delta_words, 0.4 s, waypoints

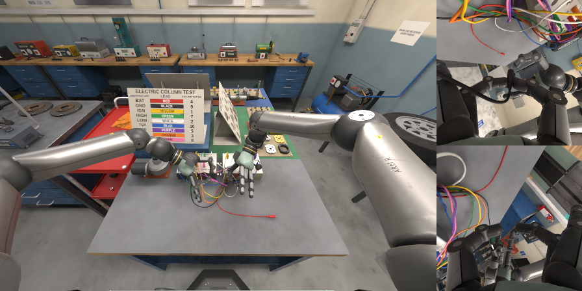R 59 540 322, -46 61 -65, 42 -49 -76, 19, tips 0 -20 129, 23 98 133, 0 17 130, -23 98 134. L -25 510 342, 80 58 -13, 45 -46 77, 6, tips 0 14 129, 23 -101 130, 0 -10 131, -23 -102 130. Base. Head 0 44. Camera 684, 0 70 72, 100 0 0

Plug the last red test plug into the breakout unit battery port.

R right 92 down 22 near 51 tipaway 17 cw 6 tipright 19 close 1t500500500i500504496m500501500r500505496 L left 45 down 3 away 73 tipnear 10 ccw 19 tipleft 15 close 6t500483488i500497497m500527478r500497497 B500500500 E499500
